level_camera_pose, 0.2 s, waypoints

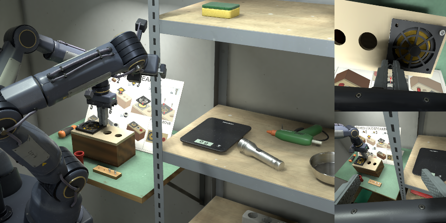R -77 395 1216, 6 50 87, 99 9 -13, 110. L -263 753 1692, 0 100 0, -88 0 47, 8. Base. Camera 876, -1 39 92, 100 2 0
R481599554506550587599509487110 L434688673500600500412500547008 B500500500

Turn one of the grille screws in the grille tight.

R481599554507550587599509487110 L434688673500600500444500583000
